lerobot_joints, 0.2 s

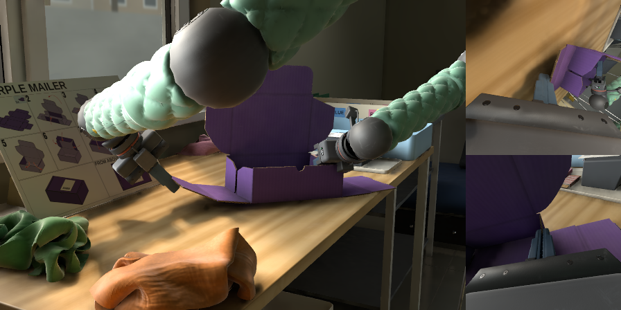R joints 49 9 -109 101 -16 -103 115, 563 168 62, 90 -10 -43, -14 -99 -6, 2. L joints 2 55 -13 85 98 -84 -11, 590 542 47, -8 -68 -73, -9 -72 69, 0. Torso joints 856. Base. Camera -462 1002 338, 85 -49 -19, -50 -87 0
{"right_j1.pos": 49.4, "right_j2.pos": 8.5, "right_j3.pos": -109.5, "right_j4.pos": 101.2, "right_j5.pos": -16.0, "right_j6.pos": -103.2, "right_j7.pos": 114.8, "right_grip.pos": 2, "left_j1.pos": 2.1, "left_j2.pos": 54.5, "left_j3.pos": -13.3, "left_j4.pos": 84.6, "left_j5.pos": 98.4, "left_j6.pos": -83.6, "left_j7.pos": -10.9, "left_grip.pos": 0, "t1.pos": 856.4, "forward.pos": 0.0, "left.pos": 0.0, "turn_left.pos": 0.0}

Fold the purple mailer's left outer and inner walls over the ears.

{"right_j1.pos": 49.5, "right_j2.pos": 7.3, "right_j3.pos": -110.6, "right_j4.pos": 99.1, "right_j5.pos": -16.5, "right_j6.pos": -104.0, "right_j7.pos": 112.9, "right_grip.pos": 0, "left_j1.pos": 1.3, "left_j2.pos": 54.3, "left_j3.pos": -11.7, "left_j4.pos": 86.2, "left_j5.pos": 102.1, "left_j6.pos": -84.9, "left_j7.pos": -10.2, "left_grip.pos": 0, "t1.pos": 855.5, "forward.pos": 0.0, "left.pos": -0.1, "turn_left.pos": 0.0}
